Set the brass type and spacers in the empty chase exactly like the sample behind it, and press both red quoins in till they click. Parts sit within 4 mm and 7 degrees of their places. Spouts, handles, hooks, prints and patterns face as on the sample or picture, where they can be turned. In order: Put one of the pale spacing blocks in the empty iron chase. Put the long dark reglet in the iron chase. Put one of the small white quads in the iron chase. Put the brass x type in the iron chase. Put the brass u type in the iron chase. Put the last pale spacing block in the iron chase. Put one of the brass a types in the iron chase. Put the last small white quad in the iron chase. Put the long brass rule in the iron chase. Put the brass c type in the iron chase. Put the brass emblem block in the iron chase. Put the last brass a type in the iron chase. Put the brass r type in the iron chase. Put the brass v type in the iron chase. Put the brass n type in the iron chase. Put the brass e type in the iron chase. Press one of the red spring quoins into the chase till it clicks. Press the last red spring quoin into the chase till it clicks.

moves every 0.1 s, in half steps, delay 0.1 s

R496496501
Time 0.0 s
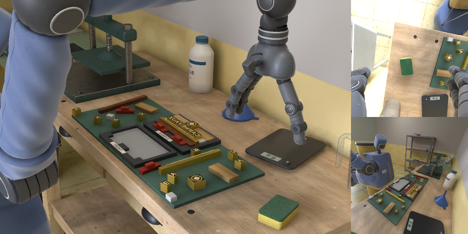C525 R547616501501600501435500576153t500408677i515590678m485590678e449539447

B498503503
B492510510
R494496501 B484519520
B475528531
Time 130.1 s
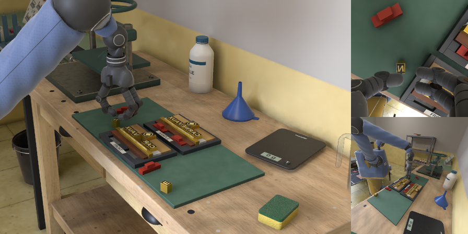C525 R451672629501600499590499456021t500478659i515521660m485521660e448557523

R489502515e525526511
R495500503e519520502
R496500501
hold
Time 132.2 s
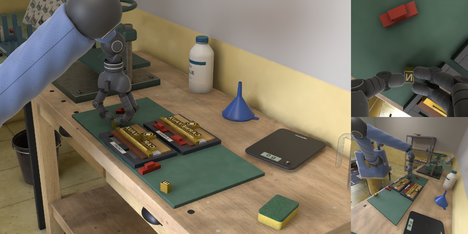C525 R450677631500600500591500459012t500482658i515516660m485516660e453562524

Rt500503499
Ri500498500m500497499
Rt500504498i500497499
Rt500505498m500496498
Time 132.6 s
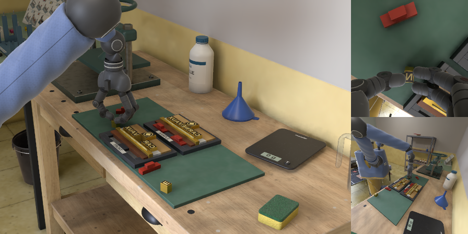C525 R450677631500600500591500459011t500482658i515515660m485515660e452562524

Ri500496498m500495498
R496490501t500506497
R496482501i500495498m500494497
R498466498t500507496
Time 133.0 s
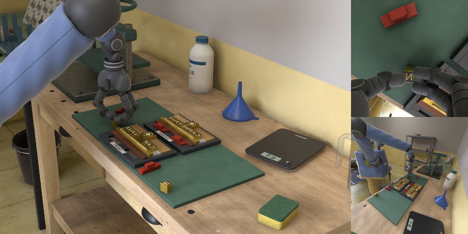C525 R450675631500600500591500459011t500482659i515515660m485515660e452561524

R501452494502502500500
R513448477502510500500
R528456451500522500500
R553466416500538500500e509528414
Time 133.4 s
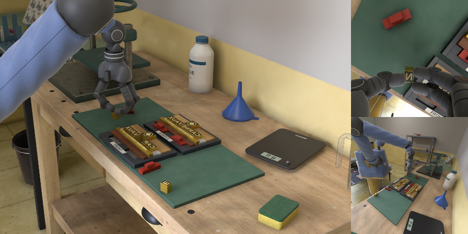C525 R453666626500600501588501453011t500482659i515515660m485515660e449560516

R569474390502548498500e514546390
R573488379502552498500e517558385
R566502386500550500500e512556399
R551512410498542500500e492524428
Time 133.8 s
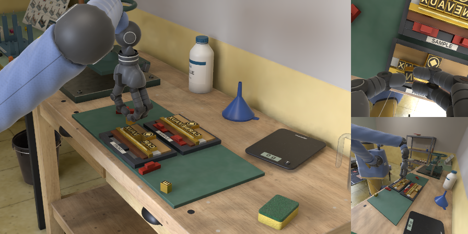C525 R467664603500600503566503425011t500482659i515515660m485515660e452571493

R539514436498530498500e469488454
R520506463497518497500e465470479
R510500479e474474494
R502500491e482480502
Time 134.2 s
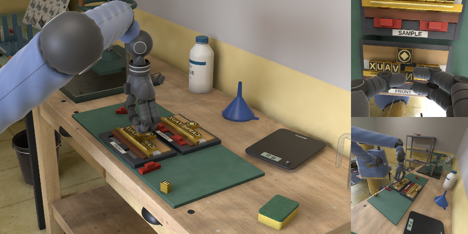C525 R473667594500600503554502416011t500482659i515515660m485515660e446567486

R499502496500502498500e484482504
R498500498e485482506
Re487482505
hold
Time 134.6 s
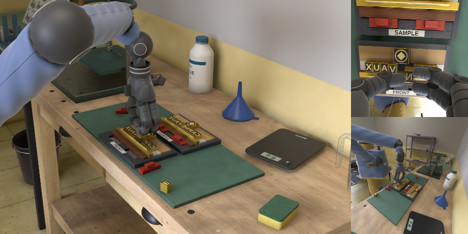C525 R474667593501600502554501416011t500482659i515515660m485515660e442563487

R498498498
hold
hold
R496502501
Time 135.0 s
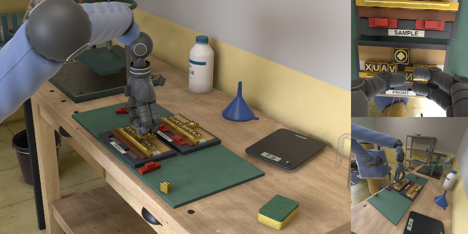C525 R474668593501600502554502416011t500482659i515515660m485515660e442562487

R496508501
R496510501
R498510500
R498514500
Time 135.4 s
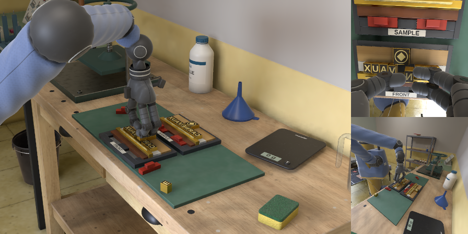C525 R474670594501600502554502416011t500482659i515515660m485515660e443564487

R498516498
R500516498
R499512496
R499508496
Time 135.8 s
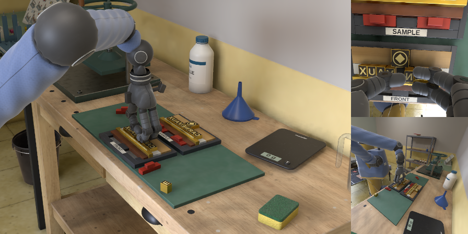C525 R474674594501600502554502416011t500482659i515515660m485515660e445565487

R499504496
hold
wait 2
R496498499t500504498i500497499m500497499
Rt500501500i500499500m500499500
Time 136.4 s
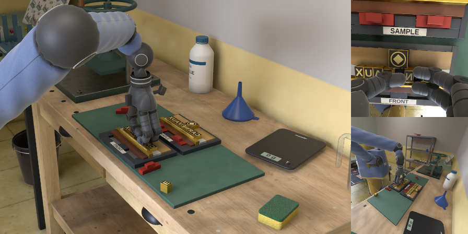C525 R474675593501600502554502416011t500482659i515515660m485515660e446566487

Rt500498500i500502500m500502500
Rt500499500i500501500m500501500
R498494498t500498500i500502500m500502500
R499490496t500497500i500503500m500503500
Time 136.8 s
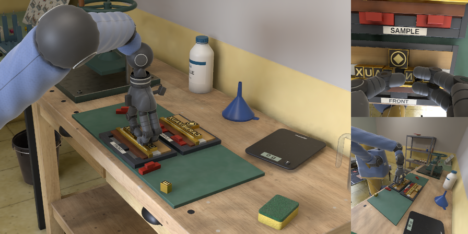C525 R474675593501600502554502416013t500481659i515516660m485516660e445566487

R504482481500510500500t500497500i500504500m500504500
R510476461500526500500
R520470428500546500500e458486450
R528468399498562502500m500501500e441478438
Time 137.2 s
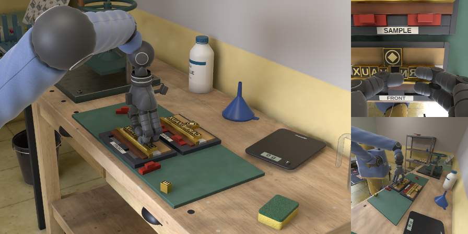C525 R476672588501600503543502410020t500478659i515520660m485520660e441565480

R531470382498572500500e444494427
R534482381498576500500e455508428
R536494379496578501500e442490443
R534502381496576501500e446488451
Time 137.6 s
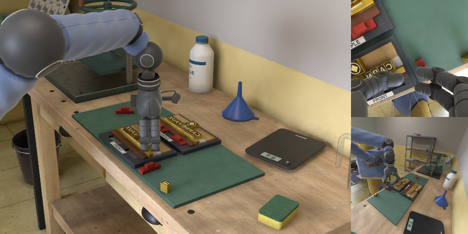C525 R483668564500600502493502400020t500478659i515520660m485520660e429564465

R531508386496572499500e462506449
R529516395496566499500e479522452
R524518417496552499500e488522464
R517512441498538498500e490514476
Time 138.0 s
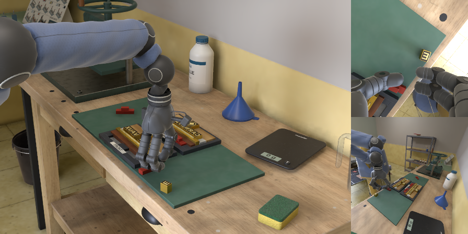C525 R490671541500600501446501416020t500478659i515520660m485520660e422567454

R508504465498524498500e497508488
R502502483498512498500
R499502494
R500502498
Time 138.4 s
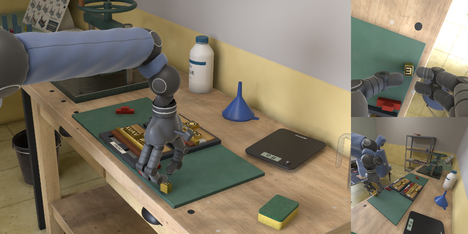C525 R492673534500600500434500425020t500478659i515520660m485520660e421568452

hold
R498498500
hold
hold
R498506500
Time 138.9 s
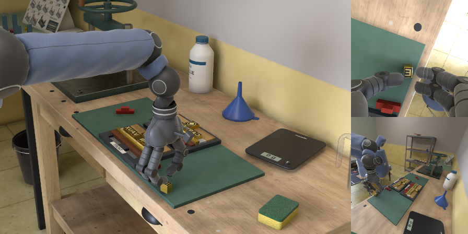C525 R492673534500600500434500425020t500478659i515520660m485520660e421568452

R500514500
R500518500
R500516500t500505500i500495500m500495500
R498512500t500506500
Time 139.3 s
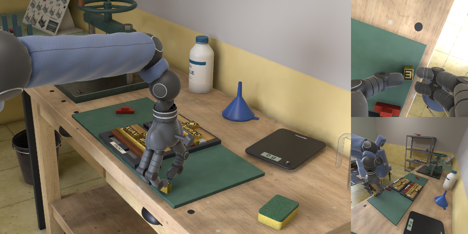C525 R493676534500600500434500425020t500478659i515520660m485520660e422569452

R498508500i500495500m500495500
Rt500499500i500494500m500495500
Ri500499499m500499499
R498498498t500502498i500498498m500498498
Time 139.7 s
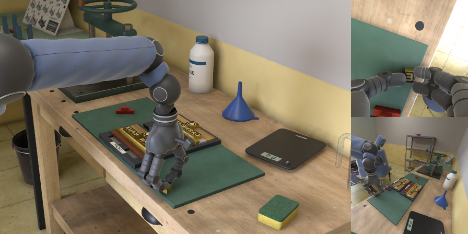C525 R493678534500600500434500425012t500481659i515515661m485515661e423570452

hold
R498494500t500504498i500498499m500498499
R498490500
Rm500497499
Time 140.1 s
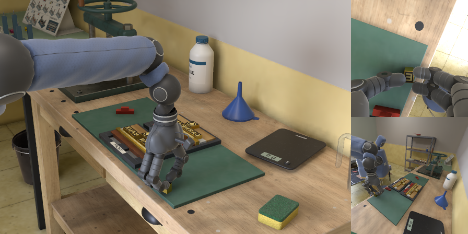C525 R493677534500600500434500425011t500482658i515515660m485515660e423570452

Rt500504498i500497499
Rt500505498i500496499m500496498
hold
hold
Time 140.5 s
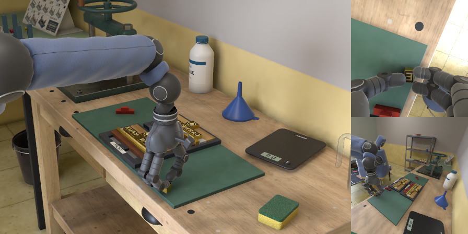C525 R493677534500600500434500425011t500482659i515515660m485515660e422570452

R498492500t500507497i500495498m500494498
R498482500
R496464501t500507496i500494497m500494497
R495450503500498500500
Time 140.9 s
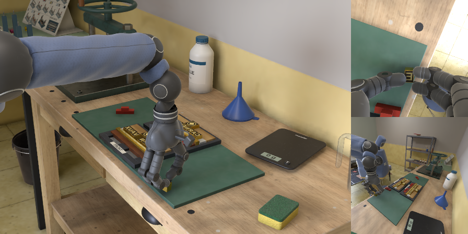C525 R493674534500600500434500425011t500482659i515515661m485515661e421568452

R490450521500488500500
R483458543502474500500
R471466578502454498500
R461470607503436497500
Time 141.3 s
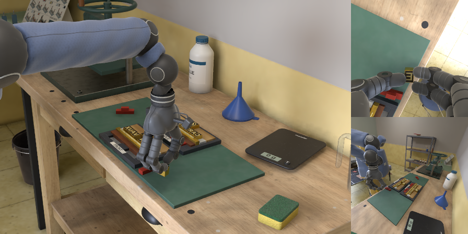C525 R490665543501600501448501414011t500482659i515515661m485515661e420563457

R455476625503428495500
R454484630503426495500
R452494630503424495500
R453504628503424495500e554506557
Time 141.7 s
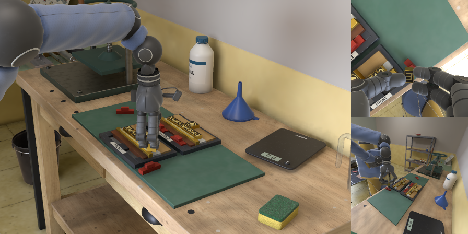C525 R482662566504600502492502400011t500482659i515515661m485515661e424559467

R455512619503428495500e567524550
R461518607503434495500e559520552
R469518587503446495500e538506549
R474512565503462495500
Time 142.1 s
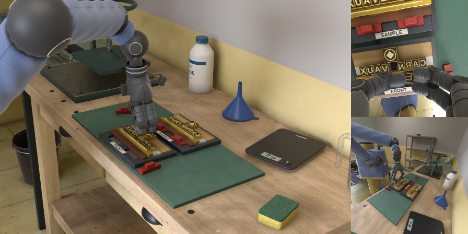C525 R473666592506600505544501410011t500482659i515515661m485515661e436558484

R482506537503478497500
R491500516504488499500
R497500505
R498500500
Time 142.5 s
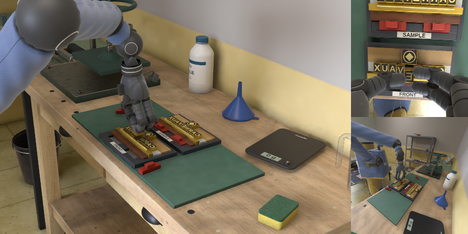C525 R471667597507600507554502416011t500482659i515515661m485515661e437558487

hold
R498498500
hold
R498498498
hold
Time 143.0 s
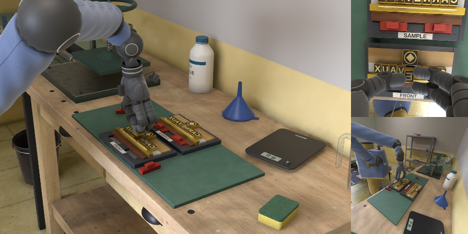C525 R471668598507600507554502416011t500482659i515515661m485515661e438558487

hold
R496500499497500497500
R496506499494500493500
R496508501
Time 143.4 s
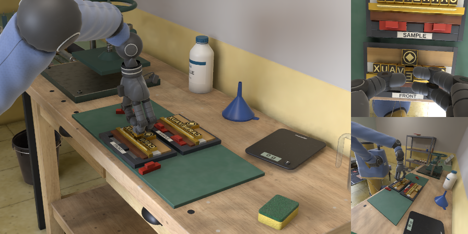C525 R471669597509599505554499416011t500482659i515515661m485515661e437557489

R498510500
R500514498
R500516498
R498514500
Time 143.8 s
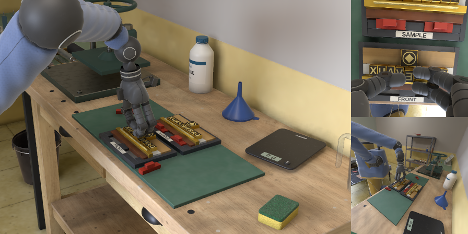C525 R471672597510599505554499416011t500482659i515515661m485515661e439558490

R496512501
R496508499
hold
R498498498
